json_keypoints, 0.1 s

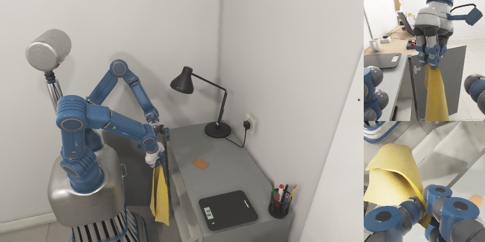R 369 -174 934, 19 29 -94, 67 67 34, 0, tips 0 -9 117, 16 8 119, -16 8 120. L 391 -25 968, -3 -100 -8, -100 3 0, 82, tips 0 53 116, 15 -51 117, -15 -51 117. Camera 273 -1136 1760, 19 82 -53, 97 -24 -4
{"right": {"points": [345.9, -208.5, 1046.7, 361.9, -180.6, 930.6, 375.2, -167.3, 937.4], "thumb": [0.0, -9.3, 116.7], "index": [15.6, 7.5, 119.4], "middle": [-16.2, 7.8, 119.5]}, "left": {"points": [394.7, 94.1, 977.2, 339.8, -23.7, 967.7, 441.3, -27.3, 967.7], "thumb": [0.0, 53.0, 116.1], "index": [15.2, -51.1, 117.4], "middle": [-15.2, -51.1, 117.4]}}

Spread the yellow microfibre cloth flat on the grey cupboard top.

{"right": {"points": [349.8, -199.2, 1094.8, 360.4, -177.1, 976.9, 371.8, -161.6, 982.5], "thumb": [0.0, 2.2, 109.0], "index": [14.7, 0.3, 115.7], "middle": [-15.4, 0.3, 115.8]}, "left": {"points": [394.6, 94.1, 977.3, 339.8, -23.8, 967.7, 441.3, -27.2, 967.7], "thumb": [0.0, 53.3, 116.1]}}
